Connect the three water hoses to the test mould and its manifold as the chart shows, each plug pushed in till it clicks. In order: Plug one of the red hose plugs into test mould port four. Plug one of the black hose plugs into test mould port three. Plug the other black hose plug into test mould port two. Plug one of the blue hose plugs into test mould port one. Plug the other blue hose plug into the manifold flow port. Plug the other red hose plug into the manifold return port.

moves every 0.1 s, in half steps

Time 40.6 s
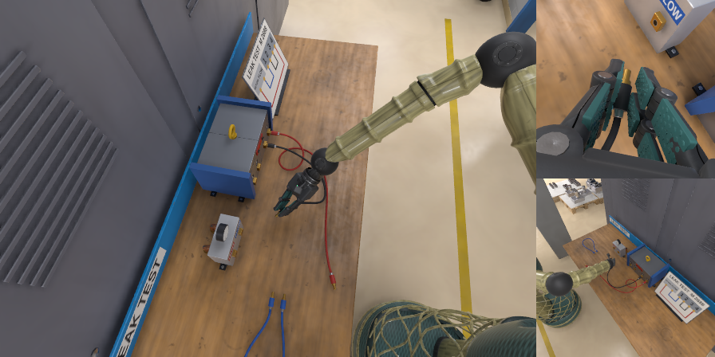C563 R501736342439570463448500585016e626619380

R516506608500564500500
R518506609501564498500
R513510615501564498500
R503514618503562500500e472468477
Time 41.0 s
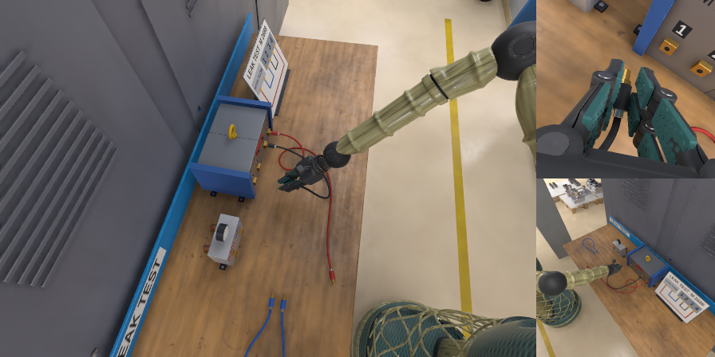C563 R504737366429570494493502600016e630613378

R486520607503556500500e447478473
R470522591503546500500e433492472
R461526568501532498500e432504476
R456522542503518500500e438512481
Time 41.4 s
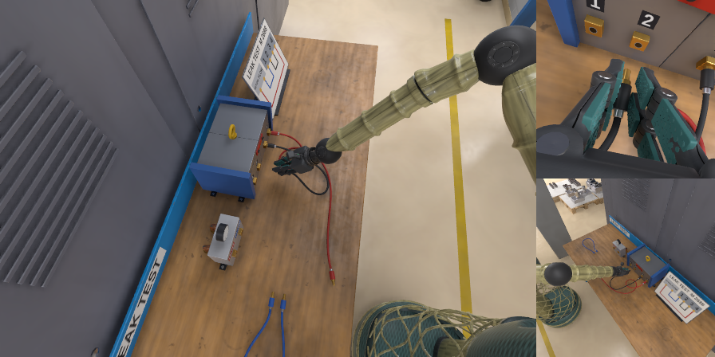C563 R499742383430570513520501598016e619611374

R461518520503508500500e452516487
R468514508e466516491
R476510504e478514495
R482508501e484512497
